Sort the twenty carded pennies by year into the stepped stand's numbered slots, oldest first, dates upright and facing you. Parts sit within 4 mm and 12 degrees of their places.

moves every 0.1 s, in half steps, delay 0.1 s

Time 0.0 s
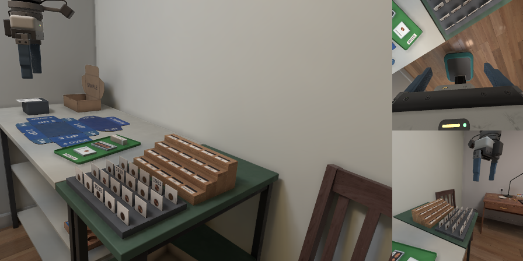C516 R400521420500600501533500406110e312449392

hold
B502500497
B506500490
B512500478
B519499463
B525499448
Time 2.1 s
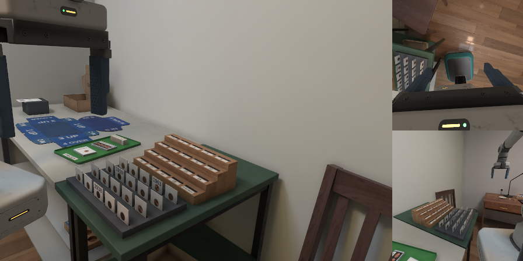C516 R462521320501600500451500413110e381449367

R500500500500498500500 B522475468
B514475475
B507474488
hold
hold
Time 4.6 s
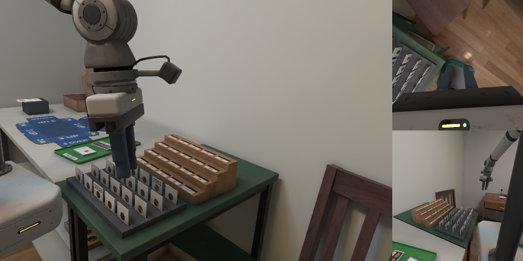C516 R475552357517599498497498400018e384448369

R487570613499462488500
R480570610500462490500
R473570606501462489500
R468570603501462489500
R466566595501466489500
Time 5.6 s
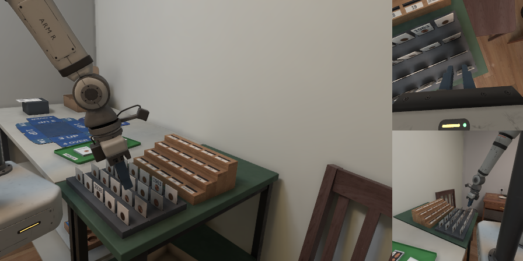C516 R464579397530595509545494411018e392449376

hold
R500500500
R500500502500502502500
R501500504501506504500
R502500508502516508500
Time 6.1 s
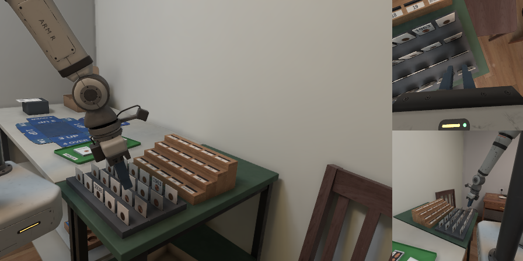C516 R464579398529595509543495410018e393449376

R502500516505540519500
R502498526507564529500
R502498534505582536500
R501498539499590537500
R499498539493596537500
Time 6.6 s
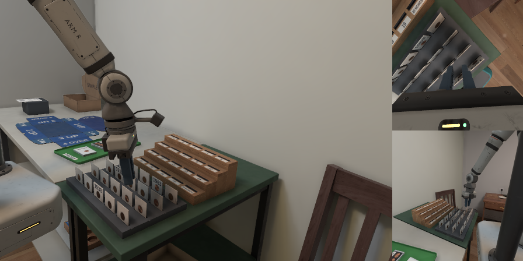C516 R464579404508600502489503401018e401451381

R498496540486598534500
R498494540479596530500
R498494542471596526500
R498494542463594524500
R496494542457594519500
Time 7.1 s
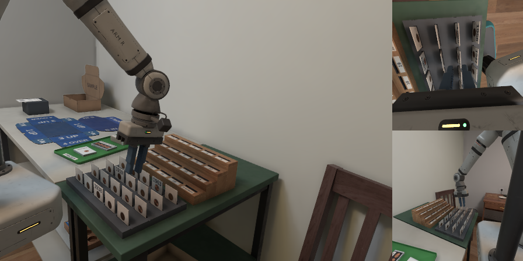C516 R464578415477597488421474445018e415458391

R497494544450590515500
R497492544445588510500
R499492546437584505500
R499490548435580502500
R501492547434572498500
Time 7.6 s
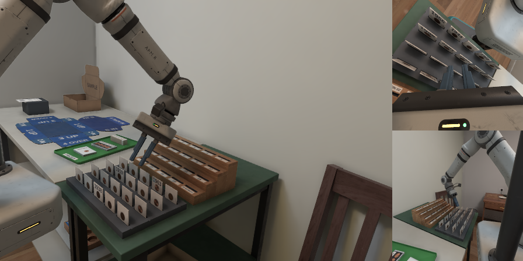C516 R463576427453582469413461530018e428470405

R502492541437562495500
R501494529453542495500
R500496516474522496500
R500498506489508499500
hold
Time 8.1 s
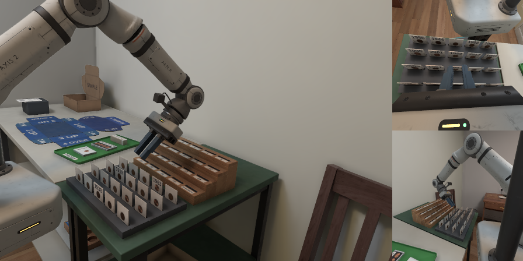C516 R463575433443571459428481567018e434479413

hold
hold
R500500500501500498500
R500502502504500493500
R499502502513498486500
R497504503523490484500
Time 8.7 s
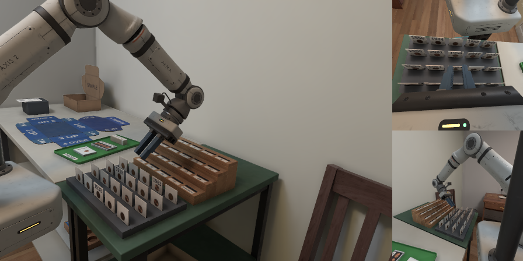C516 R463575434445574461428482567018e433477412

R489506507537474485500
R480506511548456486500
R472508513552440487500
R468512512550430487500
R467520515546424486500
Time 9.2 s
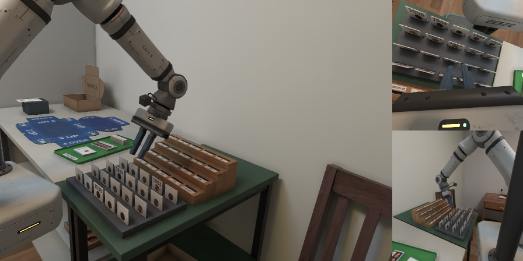C516 R459577436466591476408474529018e419464405

R467524515543420483500
R467528515538420480500
R468530514533420477500
R470528514526424479500
R474522511518432483500
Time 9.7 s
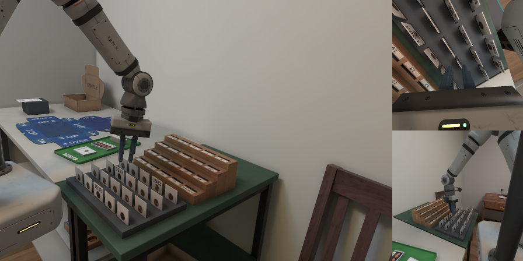C516 R451584440493600495411492456018e406457399

R481516507510452491500
R491510504503472497500
hold
hold
R500498500500500500500
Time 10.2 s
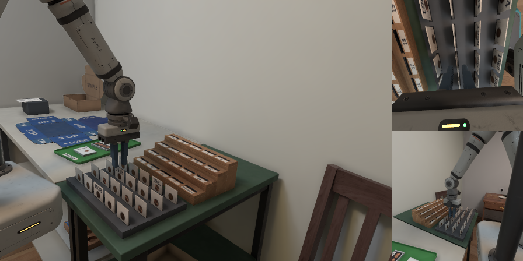C516 R447587441500600500428500431018e404456399

hold
R500502500
R500510500
R502518500
R502526500
R502530500
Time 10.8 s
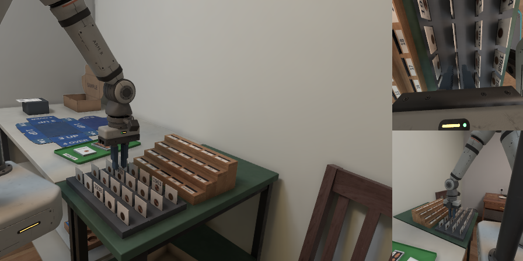C516 R448590441500600500428500431018e406457401

R500526500
R500518500500500500495
hold
hold
R500500500
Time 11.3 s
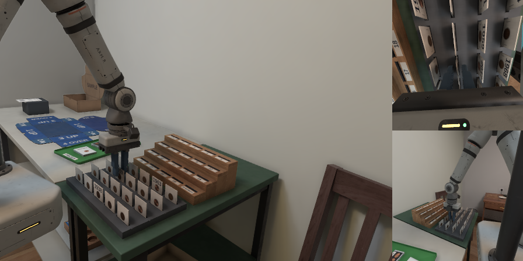C516 R448594441500600500428500431013e409459403

R500500500500500500496
hold
R500500500500500500497
hold
R500498500500500500497
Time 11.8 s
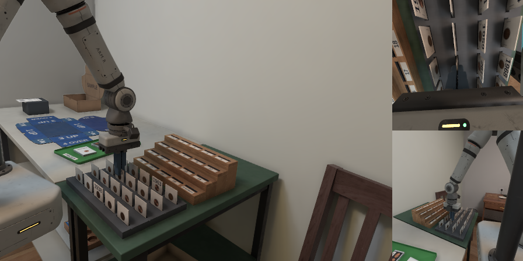C516 R448594441500600500428500431001e409459403

R500490500
R500478500
R503456505
R510434516
R526420537500502500500
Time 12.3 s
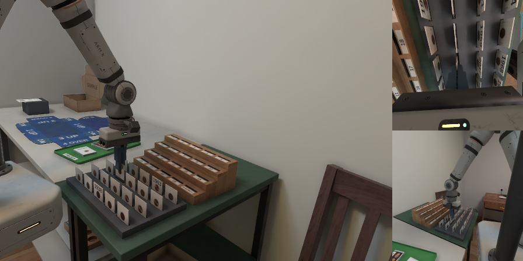C516 R449586442500600500428500431000e405456400

R542420560
R555430581
R562446594500502500500
R565468597
R568488599500502500500
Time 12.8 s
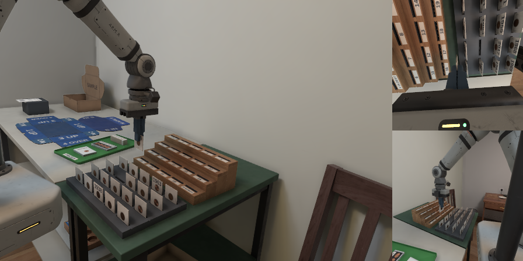C516 R462570462500600500427500432000e408460406

R567498597
R567500597
R565500597502502500500
R565500597
R559500588
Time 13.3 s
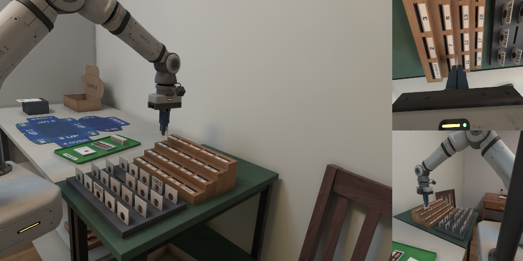C516 R479570487499600500426499433000e421476423

R550500576
R533500551501502498500
R519500528
hold
R502498501500500500500
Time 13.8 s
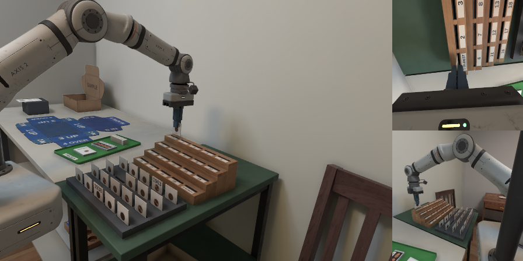C516 R487570499500600500425500434000e427487431

hold
hold
R498500499
R495502497
R493506496
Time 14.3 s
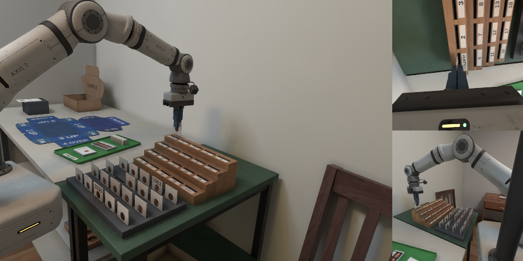C516 R486570498500600500425500434000e427487430

R495510497
R498514499
R500520500
R500518500
R500514500
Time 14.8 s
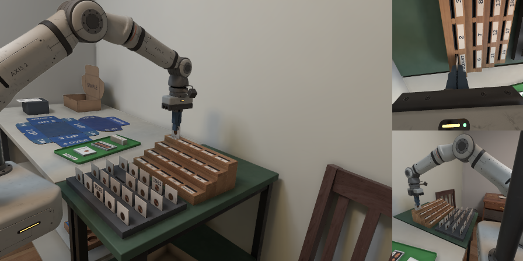C516 R486574498500600500425500434000e427487431

R500510500
R500508500
hold
hold
R500504500500500500517
hold
